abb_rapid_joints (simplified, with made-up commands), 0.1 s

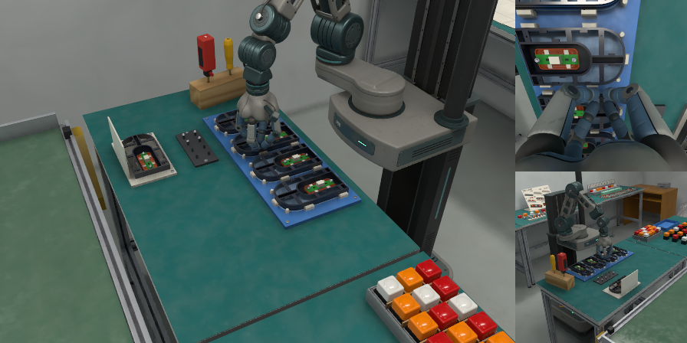R joints 77 -93 17 125 0 38 64, 398 -71 868, 0 1 -100, 68 -73 0, 15, tips 0 -17 157, 17 0 158, 0 17 158, -17 0 158. Torso joints 581. Base. Camera 936 941 1675, -37 -69 -62, -88 47 -1
MoveAbsJ [77.0,-93.4,16.6,125.5,-0.5,37.7,63.9], v10, fine, tool0;
g_MoveTo 15.1;
Set_thumb [0.0,-16.9,157.4];
Set_index [17.1,0.0,157.5];
Set_middle [0.0,17.2,157.7];
Set_ring [-17.2,0.0,157.6];
Set_torso [580.5];
Set_base [0.0,0.0,0.0];

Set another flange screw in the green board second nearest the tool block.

MoveAbsJ [77.3,-85.2,20.1,120.1,-0.2,39.6,55.3], v400, fine, tool0;
g_MoveTo 15.5;
Set_thumb [0.0,-17.5,157.5];
Set_index [17.3,0.0,158.0];
Set_middle [0.0,17.3,157.7];
Set_ring [-17.3,0.0,157.5];
Set_base [-0.2,0.0,0.0];
